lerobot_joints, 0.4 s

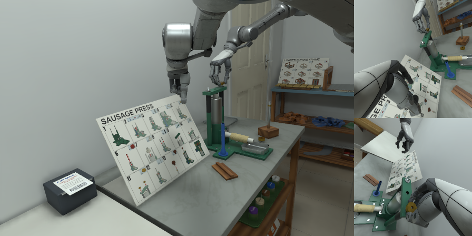R joints 110 55 -107 109 108 -29 4, 645 -56 1033, -1 -1 -100, 44 90 -1, 23, tips 15 31 134, 26 70 135, 6 70 135, -11 44 65. L joints 95 89 -98 123 97 -36 6, 592 303 1023, 0 -1 -100, -71 71 0, 19, tips 16 -26 122, 17 -75 124, 7 -47 80, -11 -44 71. Torso joints 692. Base. Camera 109 899 1202, 63 -72 -30, -77 -64 -7
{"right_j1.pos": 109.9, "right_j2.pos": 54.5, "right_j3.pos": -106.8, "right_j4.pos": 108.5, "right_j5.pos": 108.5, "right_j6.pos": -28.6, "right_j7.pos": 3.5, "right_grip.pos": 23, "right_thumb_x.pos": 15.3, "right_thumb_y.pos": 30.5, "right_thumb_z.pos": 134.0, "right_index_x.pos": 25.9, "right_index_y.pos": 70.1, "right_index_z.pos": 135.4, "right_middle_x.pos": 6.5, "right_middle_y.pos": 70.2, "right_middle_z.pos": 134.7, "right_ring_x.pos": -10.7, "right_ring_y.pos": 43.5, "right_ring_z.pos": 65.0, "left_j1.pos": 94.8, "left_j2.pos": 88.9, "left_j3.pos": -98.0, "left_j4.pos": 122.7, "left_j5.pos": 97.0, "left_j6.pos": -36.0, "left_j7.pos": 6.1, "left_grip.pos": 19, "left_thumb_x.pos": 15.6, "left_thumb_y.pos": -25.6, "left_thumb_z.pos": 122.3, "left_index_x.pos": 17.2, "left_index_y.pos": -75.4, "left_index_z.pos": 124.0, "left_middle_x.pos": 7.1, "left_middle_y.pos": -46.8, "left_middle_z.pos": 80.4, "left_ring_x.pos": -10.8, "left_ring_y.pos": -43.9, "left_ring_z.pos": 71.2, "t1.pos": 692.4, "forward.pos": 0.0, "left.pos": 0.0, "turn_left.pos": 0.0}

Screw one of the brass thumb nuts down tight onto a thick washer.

{"right_j1.pos": 114.9, "right_j2.pos": 54.1, "right_j3.pos": -118.1, "right_j4.pos": 117.5, "right_j5.pos": 64.0, "right_j6.pos": -30.0, "right_j7.pos": 69.9, "right_grip.pos": 9, "right_thumb_x.pos": 15.8, "right_thumb_y.pos": 43.6, "right_thumb_z.pos": 129.9, "right_index_x.pos": 24.1, "right_index_y.pos": 61.2, "right_index_z.pos": 133.3, "right_middle_x.pos": 6.1, "right_middle_y.pos": 65.3, "right_middle_z.pos": 133.0, "right_ring_x.pos": -10.8, "right_ring_y.pos": 45.1, "right_ring_z.pos": 61.1, "left_j1.pos": 94.8, "left_j2.pos": 88.9, "left_j3.pos": -98.1, "left_j4.pos": 122.8, "left_j5.pos": 96.6, "left_j6.pos": -35.9, "left_j7.pos": 6.4, "left_grip.pos": 19, "left_thumb_x.pos": 15.7, "left_thumb_y.pos": -25.7, "left_thumb_z.pos": 122.3, "left_index_x.pos": 17.3, "left_index_y.pos": -74.8, "left_index_z.pos": 123.9, "left_middle_x.pos": 7.1, "left_middle_y.pos": -46.8, "left_middle_z.pos": 80.1, "left_ring_x.pos": -10.8, "left_ring_y.pos": -43.8, "left_ring_z.pos": 70.7, "t1.pos": 693.0, "forward.pos": 0.0, "left.pos": 0.0, "turn_left.pos": 0.0}
